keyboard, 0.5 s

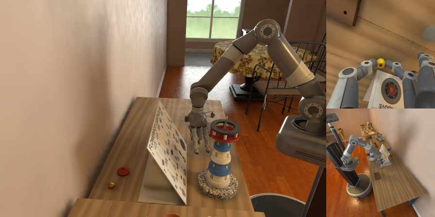R 179 721 1112, -1 100 1, 25 1 -97, 19, tips 0 -22 176, 30 106 171, 0 20 178, -30 101 173. Base. Camera 759, 0 43 90, 100 -1 0

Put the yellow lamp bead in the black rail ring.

> a3 r93 s23 e1 x15 index 0 -1 1 ring 0 -4 1
